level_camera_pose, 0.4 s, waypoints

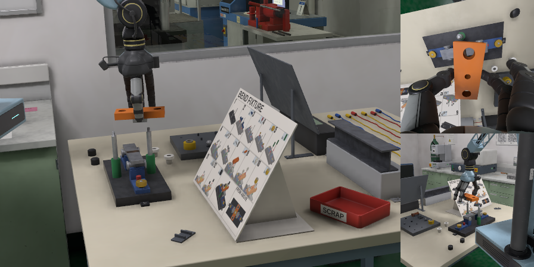R -191 430 1770, 1 100 0, -3 0 100, 51, tips 0 -37 175, 30 94 176, 0 37 178, -30 94 176. Base. Camera 642, -1 27 96, 100 4 0
R452607693501600500497500600051t500500500i500500500m500500500r500500500 B500500500

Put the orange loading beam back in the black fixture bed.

R445609689500600500476500597036t500537486i500501500m500446474
